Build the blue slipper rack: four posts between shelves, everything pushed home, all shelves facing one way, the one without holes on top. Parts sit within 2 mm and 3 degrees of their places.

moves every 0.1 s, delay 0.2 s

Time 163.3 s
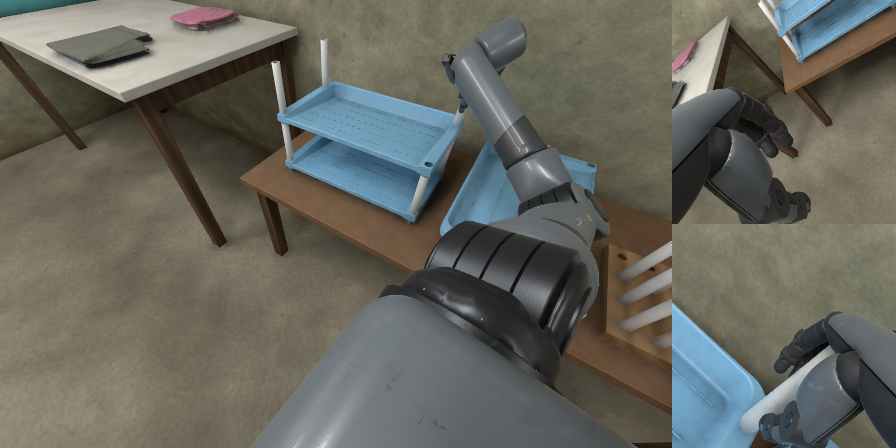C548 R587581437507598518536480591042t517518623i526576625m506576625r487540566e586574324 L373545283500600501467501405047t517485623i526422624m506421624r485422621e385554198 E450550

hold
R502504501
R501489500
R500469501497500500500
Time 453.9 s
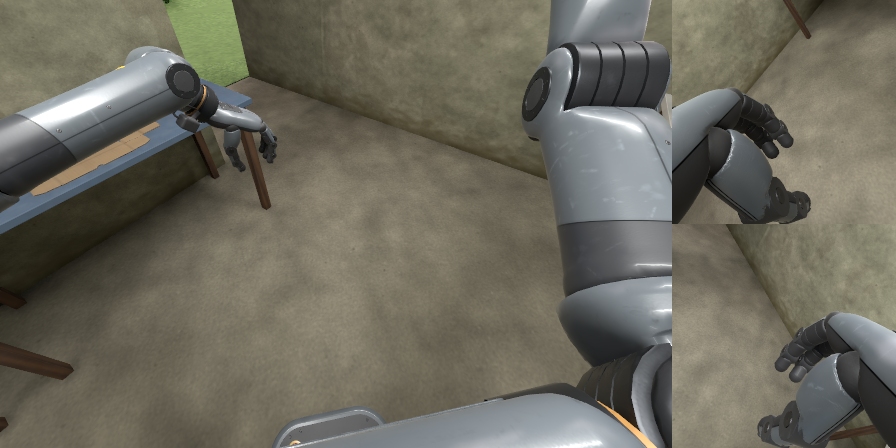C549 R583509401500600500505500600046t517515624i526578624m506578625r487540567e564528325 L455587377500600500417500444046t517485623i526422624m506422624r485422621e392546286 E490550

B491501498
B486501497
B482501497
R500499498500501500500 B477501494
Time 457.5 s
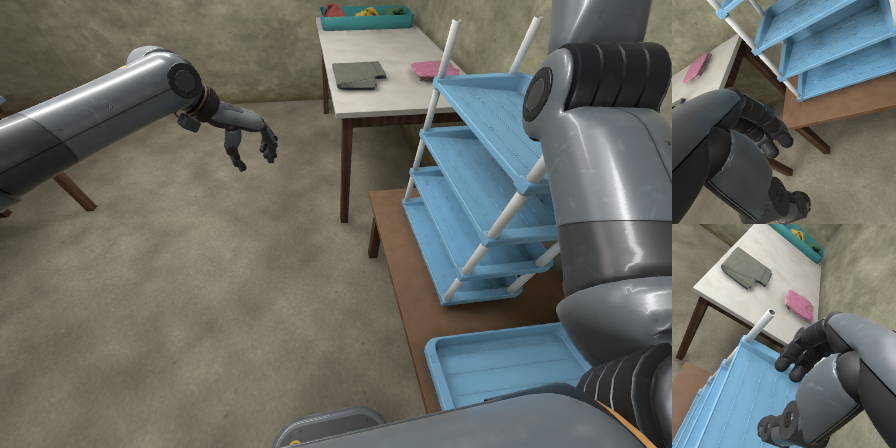C548 R583509401500600500506500600046t517515624i526578624m506578625r487540567e564529326 L455587377500600500417500444046t517485623i526422624m506422624r485422621e392546287 E490550

B457501479
B461501480
B466501483
R499500501 L499500500 B471501486
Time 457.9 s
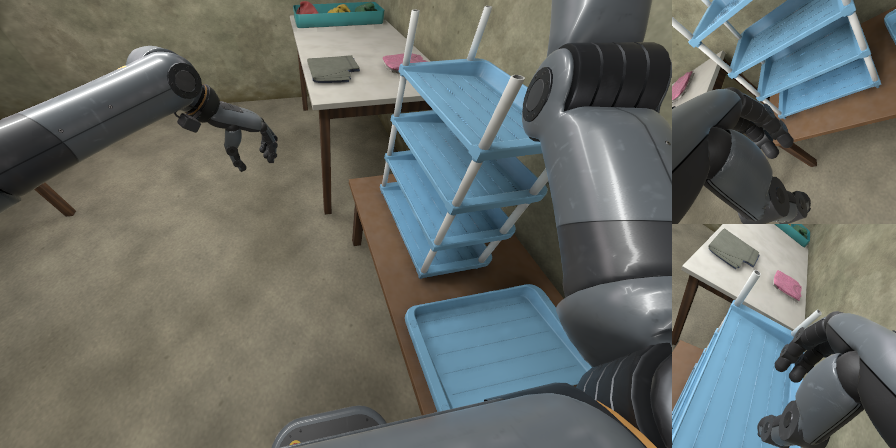C548 R583509401500600500506500600046t517515624i526578624m506578625r487540567e564529325 L456587377500600500417500444046t517485623i526422624m506422624r485422621e392546287 E490550

B476501488
B480501491
B485501493
B490500495
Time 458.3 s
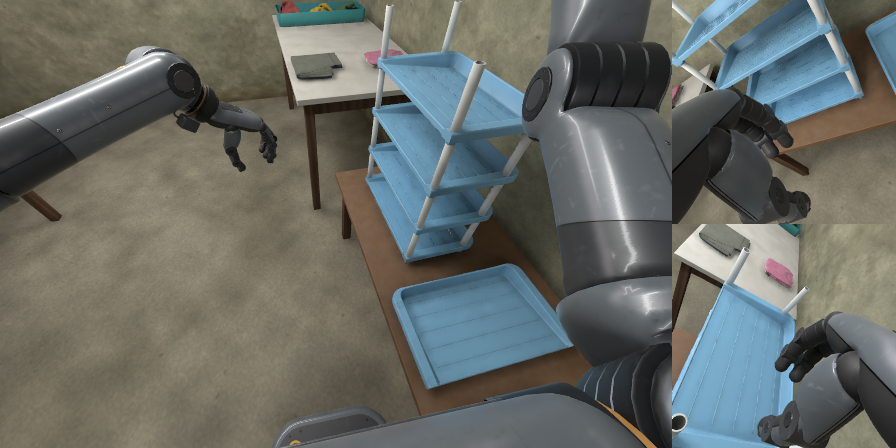C548 R583509401500600500506500600046t517515624i526578624m506578625r487540567e564529325 L455587377500600500417500444046t517485623i526422624m506422624r485422621e392546287 E490550

B495500497
hold
hold
hold
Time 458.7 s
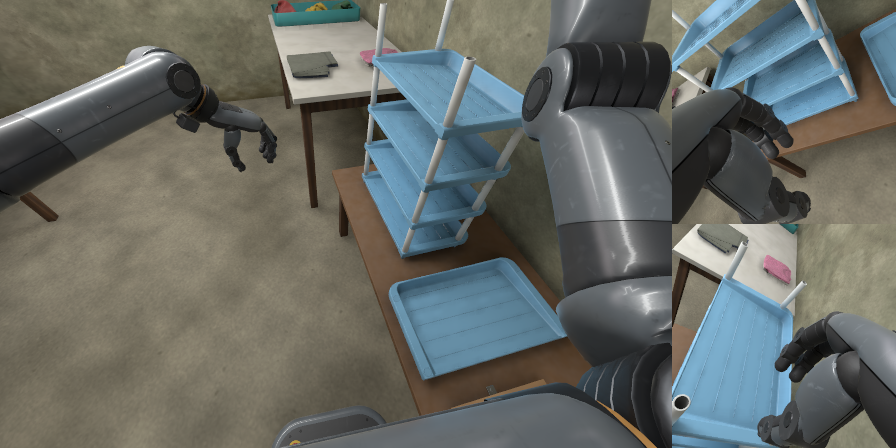C548 R583509401500600500506500600046t517515624i526578624m506578625r487540567e564529325 L455587377500600500417500444046t517485623i526422624m506422624r485422621e392546287 E490550

hold
hold
hold
R500500500
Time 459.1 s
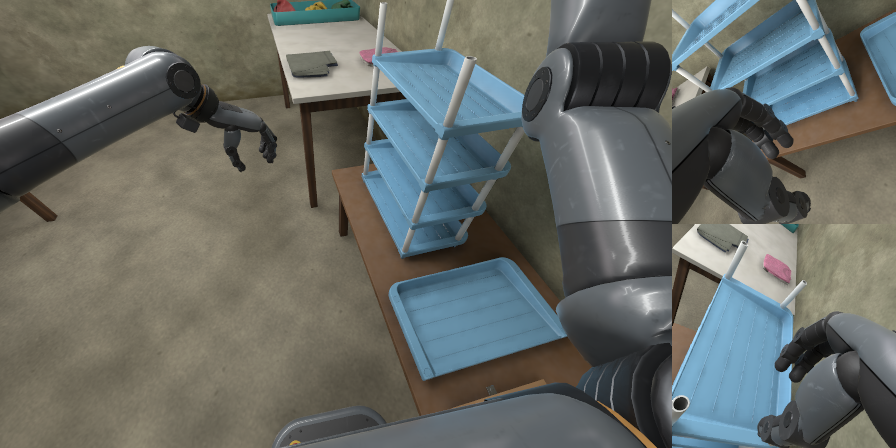C548 R583509401500600500506500600046t517515624i526578624m506578625r487540567e564528325 L455587377500600500417500444046t517485623i526422624m506422624r485422621e392546287 E490550

hold
hold
hold
R500501499 L500501499
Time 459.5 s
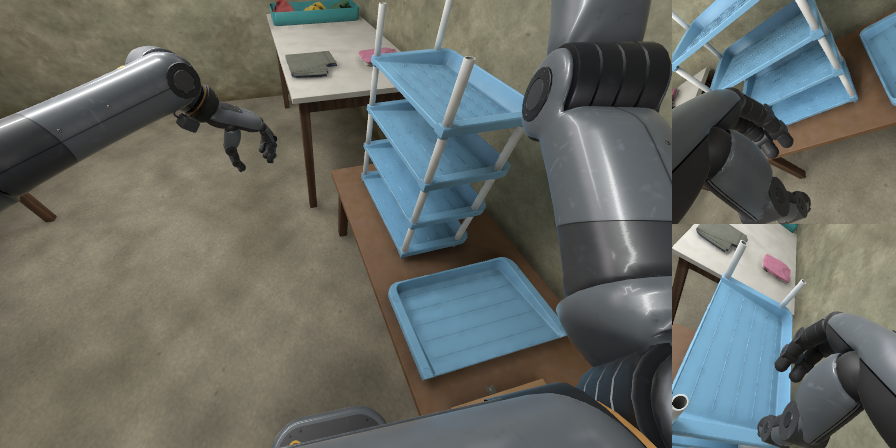C548 R583509401500600500506500600046t517515624i526578624m506578625r487540567e564528325 L455587377500600500417500444046t517485623i526422624m506422624r485422621e392546287 E490550

R500505500e500505500 L500505500e500505500
R500510500e500510500 L500511500e500511500
R500515500e500515500 L500516500e500516500
R500520500e500521500 L500520500e500519500
R500525500e500526501 L500524500e500522500
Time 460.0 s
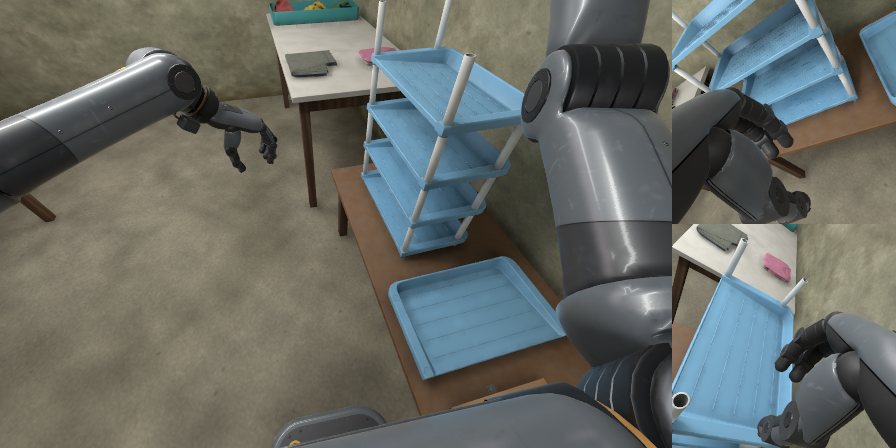C548 R583509401500600500506500600046t517515624i526578624m506578625r487540567e564530325 L455587377500600500417500444046t517485623i526422624m506422624r485422621e392547287 E490550

R500524500e500525501 L500523500e500521500
R500519500e500519500 L500519500e500519500
R500518499e500518500 L500518500e500519500
R500519499e500519500 L500519500e500519500
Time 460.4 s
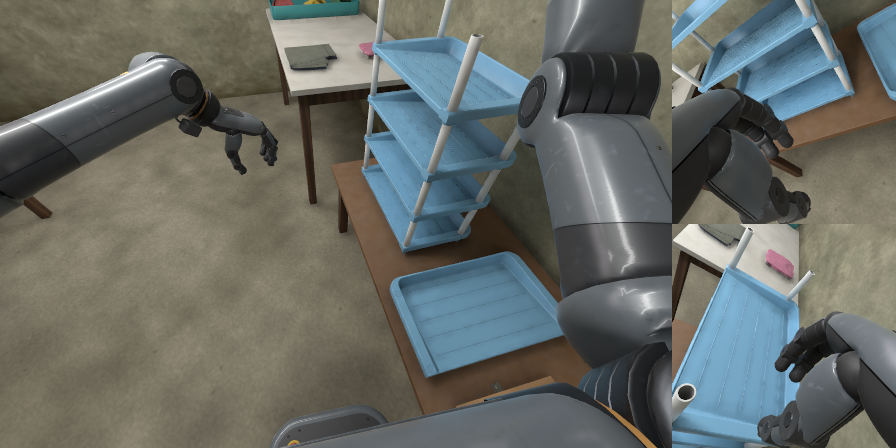C548 R583511402500600500506500600046t517515624i526578624m506578625r487540567e564532325 L455589377500600500417500444046t517485623i526422624m506422624r485422621e392548287 E490550

R500521500e500521500 L500520500e500520500
R500519500e500519500 L500519500e500520500
R500518500e500518500 L500518500e500519500
R500518499e500518500 L500518499e500518500
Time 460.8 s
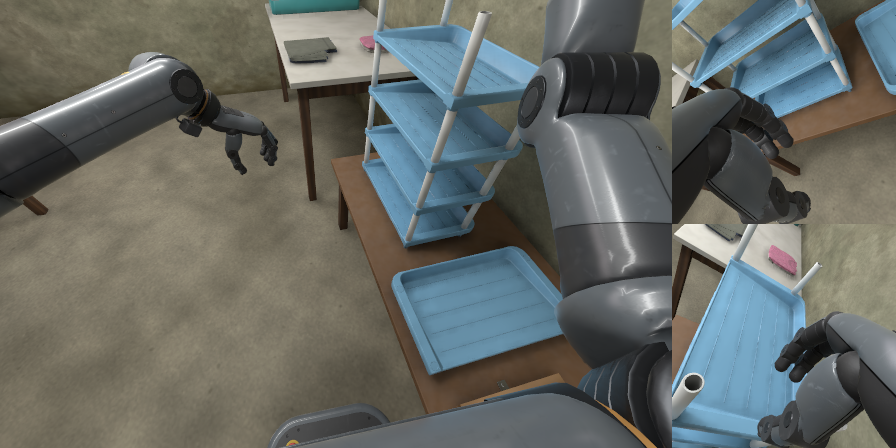C548 R583511402500600500506500600046t517515624i526578624m506578625r487540567e564532326 L455589377500600500417500444046t517485623i526422624m506422624r485422621e392548287 E490550

R500520499e500520500 L500520499e500520500
R500521500e500521500 L500521500e500522500
R500519500e500519500 L500520500e500521500
R500518500e500518500 L500518500e500519500
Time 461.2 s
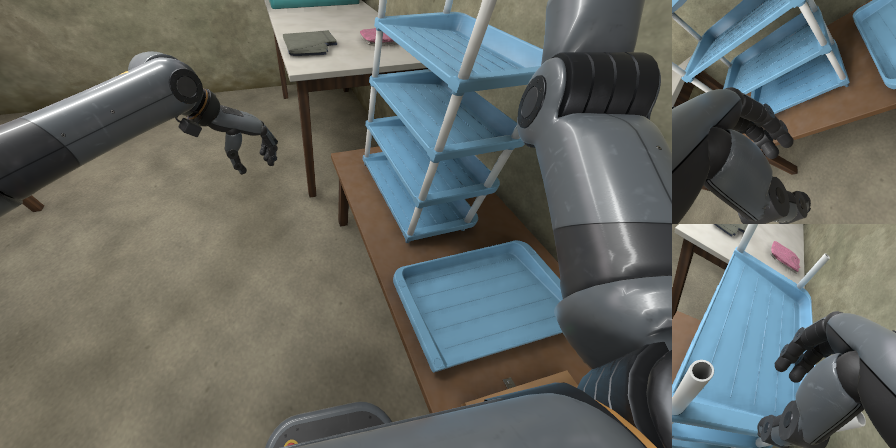C548 R583510401500600500506500600046t517515624i526578624m506578625r487540567e564532326 L455588377500600500417500444046t517485623i526422624m506422624r485422621e392548287 E490550

R500517499e500517500 L500517500e500517500
R500519499e500520500 L500519500e500519500
R500518500e500518500 L500518500e500519500
R500518501e500517500 L500517500e500518500
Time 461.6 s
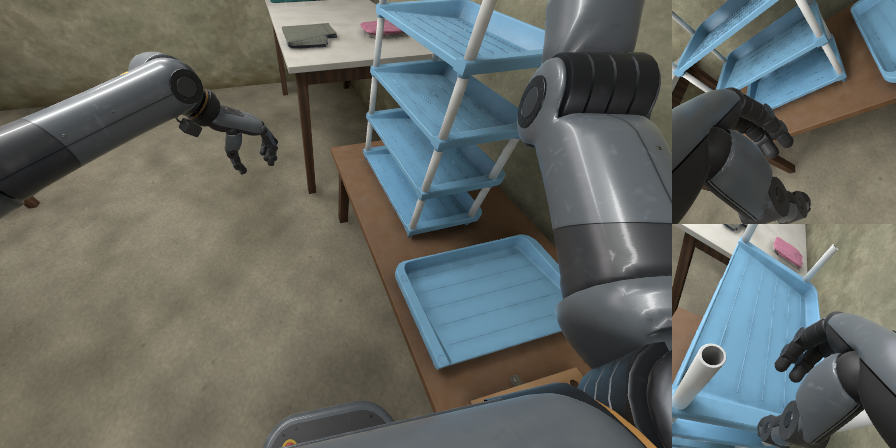C548 R583510401500600500506500600046t517515624i526578624m506578625r487540567e564532326 L455588377500600500417500444046t517485623i526422624m506422624r485422621e392548287 E490550

R500518500e500518500 L500518499e500517500
R500518499e500518500 L500518499e500518500
R500518499e500518500 L500518500e500519500
R500517500e500517499 L500517500e500519500
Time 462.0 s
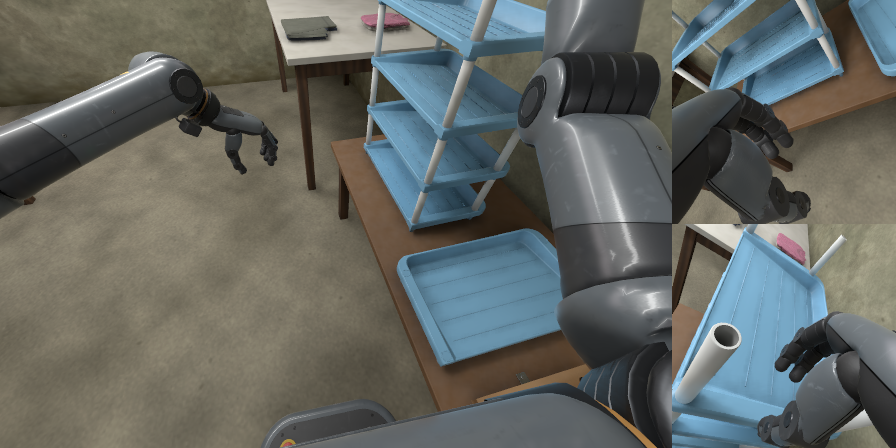C548 R583511401500600500506500600046t517515624i526578624m506578625r487540567e564532326 L455589377500600500417500444046t517485623i526422624m506422624r485422621e392548287 E490550

R500514500e500513498 L500514500e500517500
R500508500 L500508500e500511500
hold
hold
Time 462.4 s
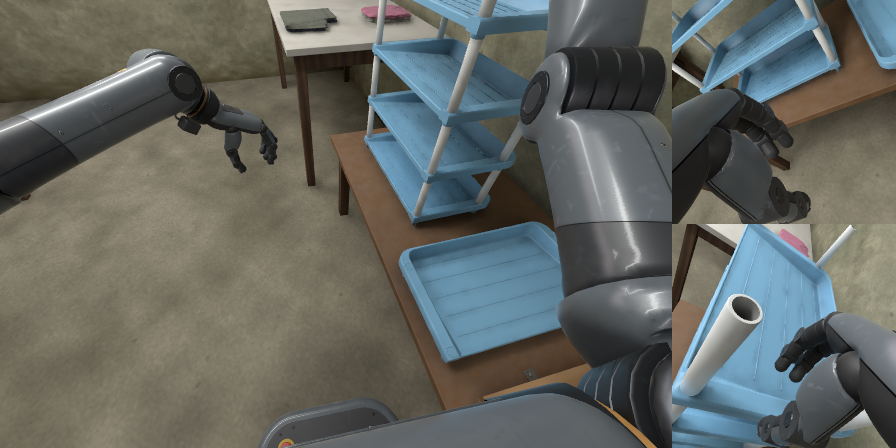C548 R583509401500600500506500600046t517515624i526578624m506578625r487540567e564528325 L455586377500600500417500444046t517485623i526422624m506422624r485422621e392546287 E490550

hold
hold
hold
R506501497500505500500 L508502496500502500500
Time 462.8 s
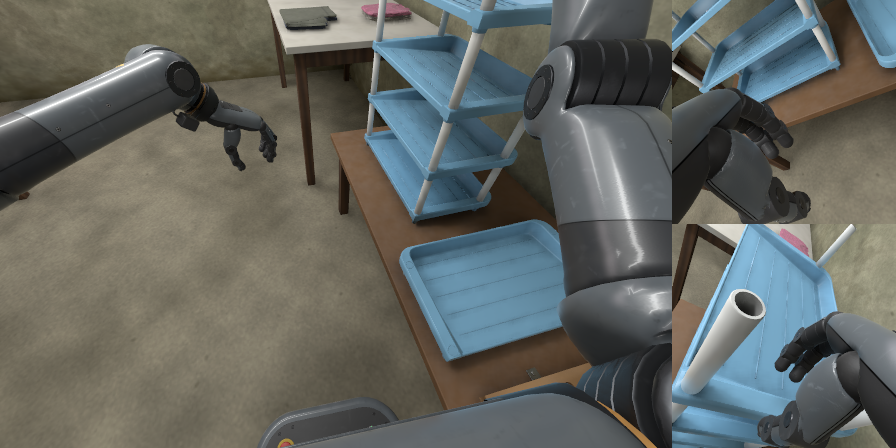C548 R583508401500600500506500600046t517515624i526578624m506578625r487540567e564528325 L455586377500600500417500444046t517485623i526422624m506422624r485422621e392546287 E490550

R513500494500510500500 L518502493500504500500
R519500493500515500500 L525503491500505500500
R521500492500517500500 L529503489500506500500
R522501491500518500500 L531503488500507500500
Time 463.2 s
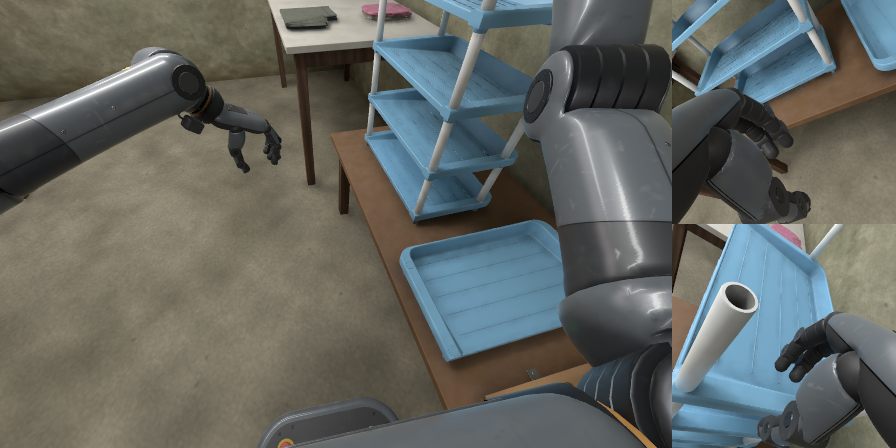C548 R586508400500600500516500599046t517515624i526578624m506578625r487540567e566530325 L460587375500600500415500447046t517485623i526422624m506422624r485422621e393546288 E490550

R523501491500518500500 L531503488500507500500
R523502491500518500500 L531504489500507500500
R523503491500518500500 L532505489500507500500
R523503491500518500500 L532505488500506500500e511499509
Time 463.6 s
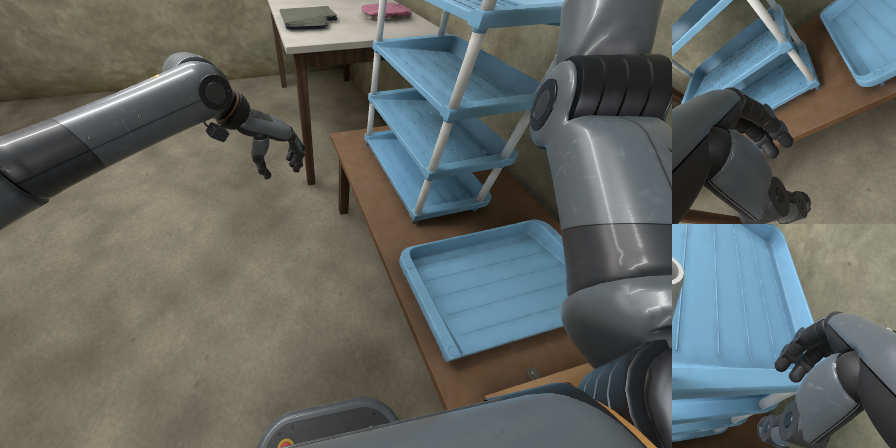C548 R596509396500600500542500591046t517515624i526578624m506578625r487540567e569532325 L473588370500600500410500456046t517485623i526422624m506422624r485422621e397548291 E490550

R524504490500518500500 L532505488500506500500
R524506490500518500500 L532505488500507500500
R525509490499518500500 L533506488500507500500
R525511490499518500500 L533507489500506500500
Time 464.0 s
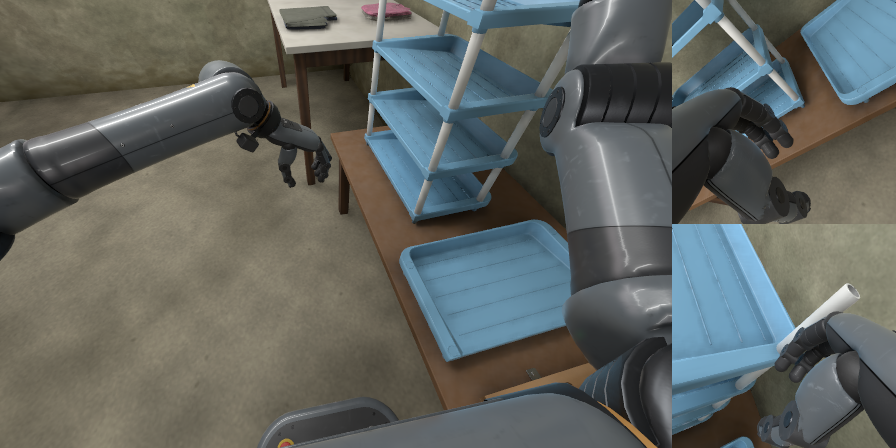C548 R606511392500600500565500576046t517515624i526578624m506578625r487540567e572534324 L487591365500600500406500465046t517485623i526422624m506422624r485422621e402549296 E490550

R526513489500518499500 L534508489500506500500
R527516488500519499500 L534509489500506499500
R528519488500519500500 L535510488500506499500
R529523488500518500500e509516498 L536512488500506500500e523503511
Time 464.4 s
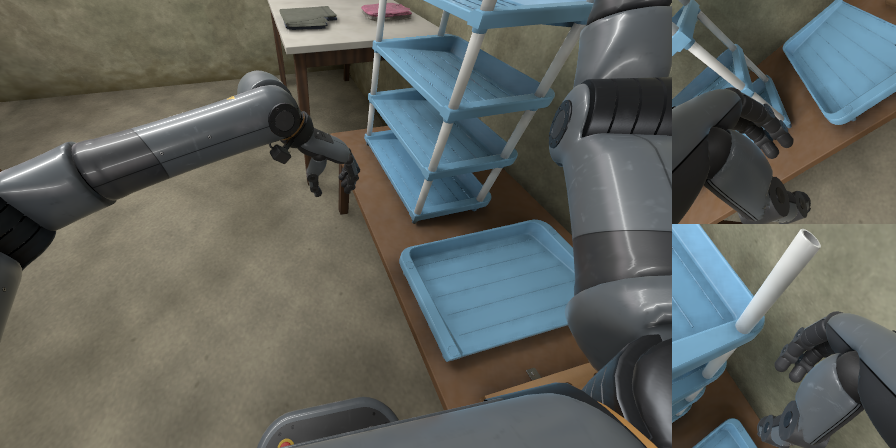C548 R617516388500600500583500556046t517515624i526578624m506578625r487540567e577538323 L502594360499600500403500474046t517485623i526422624m506422624r485422621e410551300 E490550

R530528486500518500500e509520497 L537513489500506500500e524502510
R531534486499517500500 L537515489500506500500
R532539485499516500500 L537517490501505500500
R530542485500514500500 L534518491501504500500
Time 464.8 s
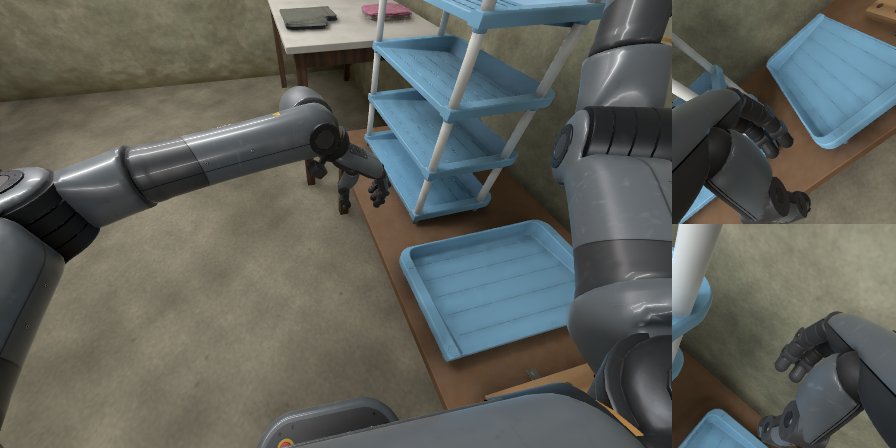C548 R630527382500600500595500531046t517515624i526578624m506578625r487540567e581547321 L518599355500600500401500483046t517485623i526422624m506422624r485422621e421553304 E490550

R528545486500512500500 L530518492500503500500
R525546487499510500500 L526518494500502500500
R522547488499508500500 L523519495
R520549489500505500500 L520519496501501499500
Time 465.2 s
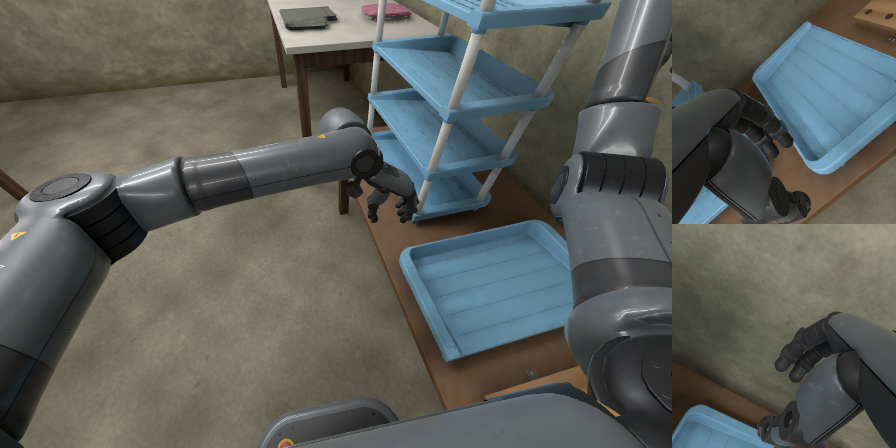C548 R643545376500600500599500511046t517515624i526578624m506578625r487540567e587561317 L532607351499600500401499489046t517485623i526422624m506422624r485422621e432557307 E490550

R519550490500504500500 L518518497
R517550490 L515518499
R515551490 L513519499500499500500
R514551491 L511519500500498500500e513505500
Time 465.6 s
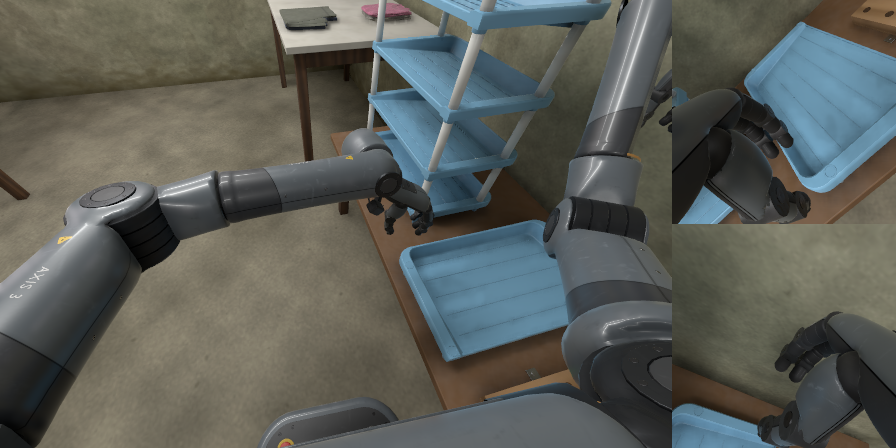C548 R652567371500600500600500503046t517515624i526578624m506578625r487540567e589576310 L541615350500600500401500490046t517485623i526422624m506422624r485422621e439561307 E490550

R513551491500499500500 L510518501500498500500
R512552492500498500500 L507518501500498500500
R511552492500497499500 L506519501501497500500
R510552492500496499500 L504519502501497500500
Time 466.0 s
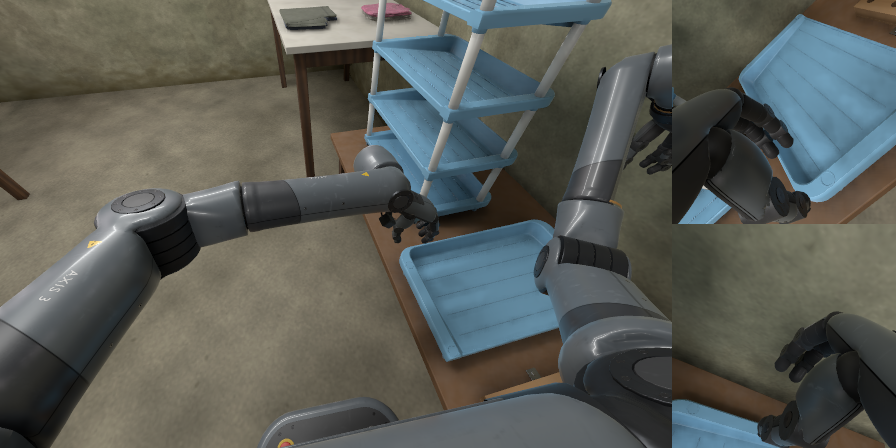C548 R658589367499600500600501504046t517515624i526578624m506578625r487540567e588588302 L546623350500600500401500488046t517485623i526422624m506422624r485422621e444564306 E490550

R509553493500495500500 L503518504500497500500
R508553493500494500500 L502518504500496500500
R507553493500493500500 L502518504501496499500
R507553493500493500500e500516479 L501518503501497499500
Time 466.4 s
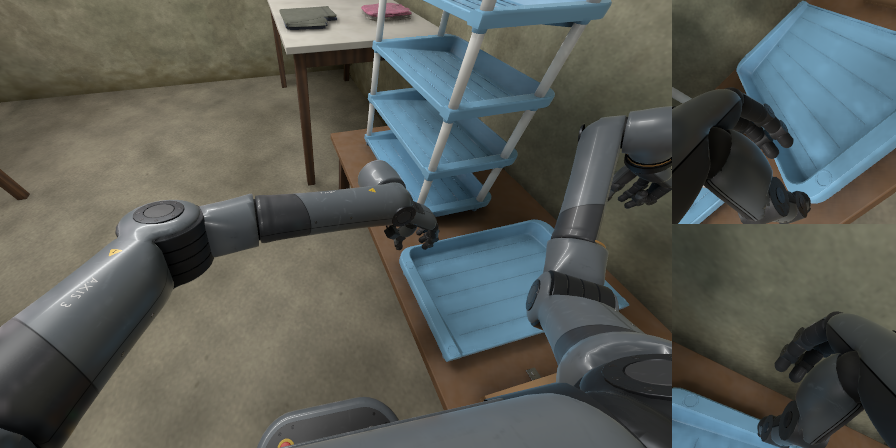C548 R662612364500600500599500511046t517515624i526578624m506578625r487540567e587598293 L548631351499600500401499483046t517485623i526422624m506422624r485422621e448567305 E490550

R506552494500494500500 L500518504500497500500
R506545495501495500500 L500515504500496500500
R504536496501495500500 L500512503500497500500
R502520497 L500507501
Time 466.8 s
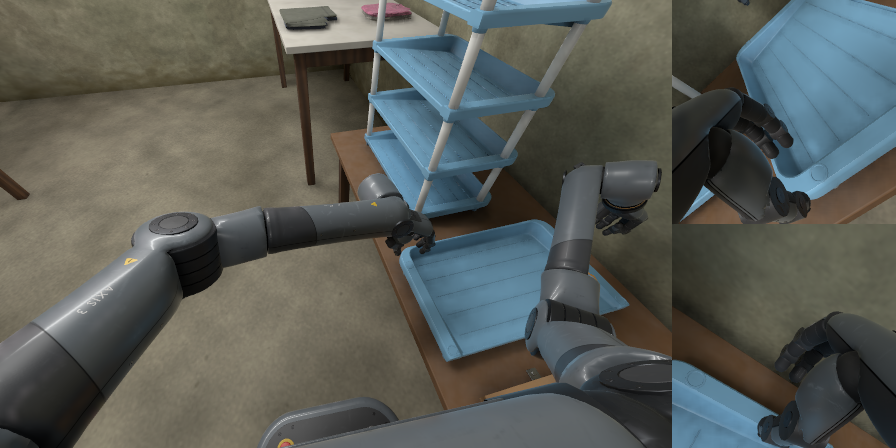C548 R665635361500600499598501521046t517515624i526578624m506578625r487540567e587603286 L548639353500600500403500477046t517485623i526422624m506422624r485422621e450571304 E490550

L500502500
hold
hold
hold
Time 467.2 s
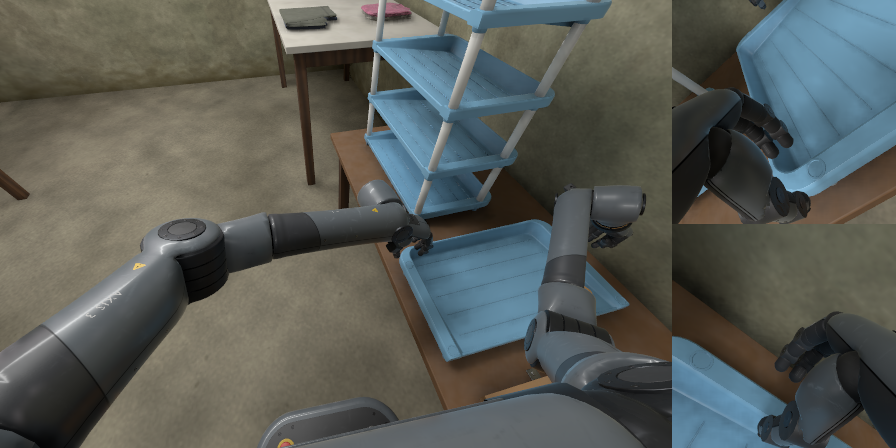C548 R666642361500600500597500524046t517515624i526578624m506578625r487540567e586604284 L548642353500600500403500476046t517485623i526422624m506422624r485422621e451572303 E490550

Re512498490
Re523495481
Re527491478
Re528488479
Re528485481
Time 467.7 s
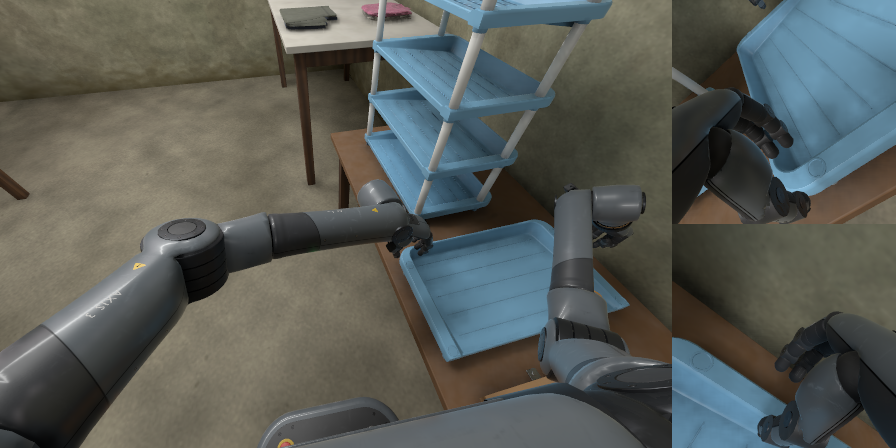C548 R666642361500600500597500524046t517515624i526578624m506578625r487540567e594602278 L548642353500600500403500476046t517485623i526422624m506422624r485422621e451572303 E490550

Re527482483
Re526479485
R499500500e521480489
Re511488494
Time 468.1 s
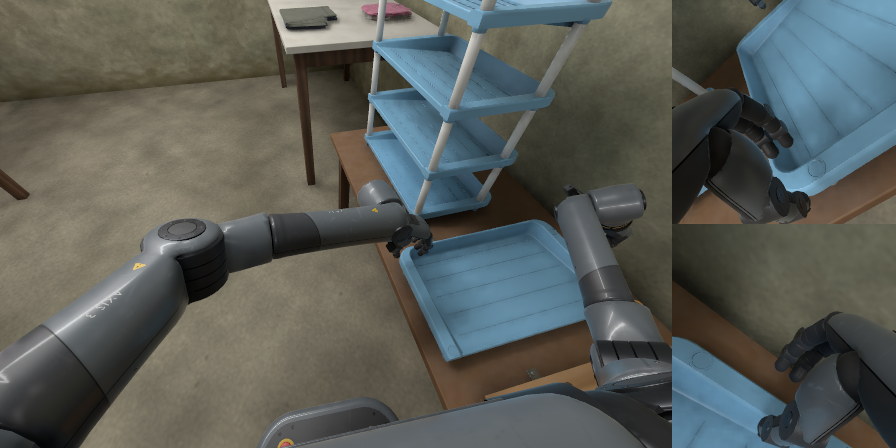C548 R666642361500600500597500524046t517515624i526578624m506578625r487540567e606595271 L548642353500600500403500476046t517485623i526422624m506422624r485422621e451572303 E490550

R500500500
hold
hold
L501500498
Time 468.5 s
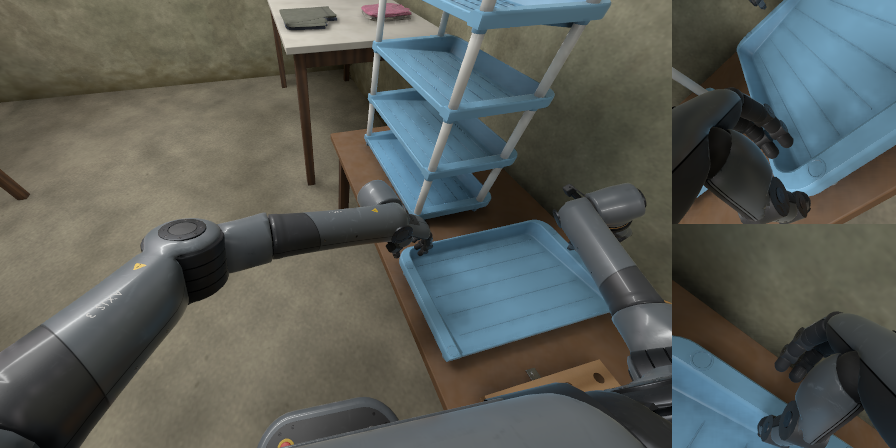C548 R666642360500600500597500524046t517515624i526578624m506578625r487540567e609592269 L548642353500600500403500476046t517485623i526422624m506422624r485422621e451572303 E490550

R500502500 L505502486
R502504500 L509505472e494502500
R503506500 L513507461
R503508500500499500500 L516508455
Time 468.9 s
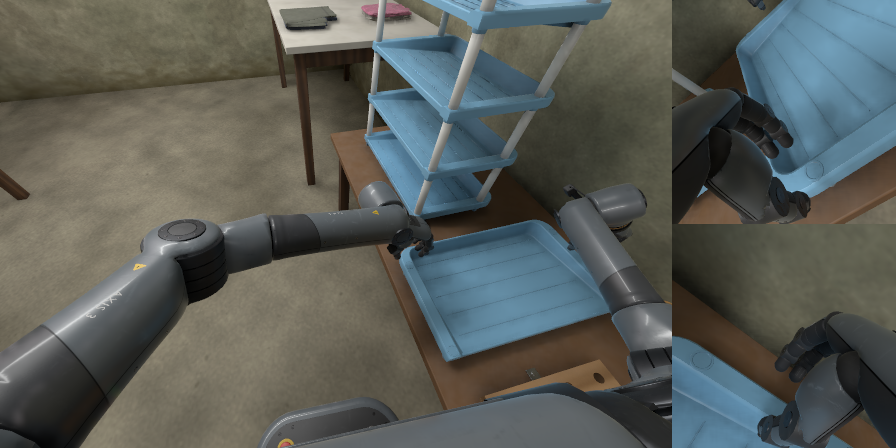C548 R666643360500600500597500524046t517515624i526578624m506578625r487540567e609592269 L549642351500600500403500476046t517485623i526422624m506422624r485422621e450572303 E490550

R503513500 L516513455
R503518500 L514518461
R501523500 L508523477
R500524500 L502524492
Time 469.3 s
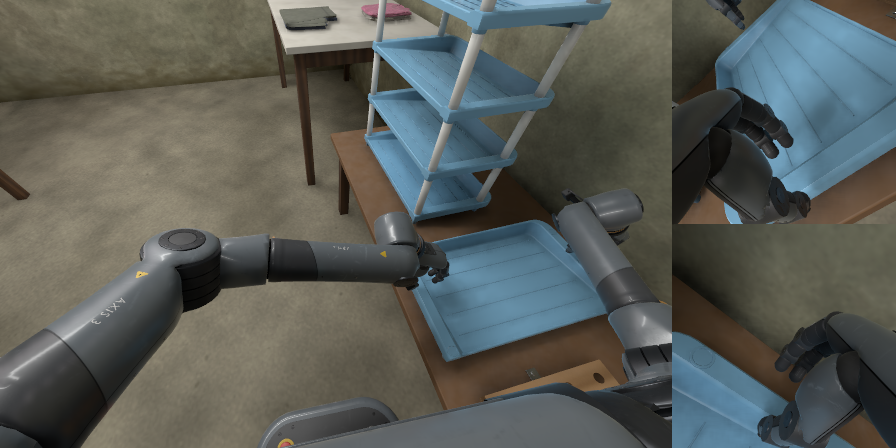C548 R668648361500600500597500525046t517515624i526578624m506578625r487540567e607593271 L556647331500600500403500475046t517485623i526422624m506422624r485422621e449579300 E490550

R500516500 L500516499
hold
hold
Rt500503500i500498500m500497500 Lt500498500i500502500m500503500r500503500
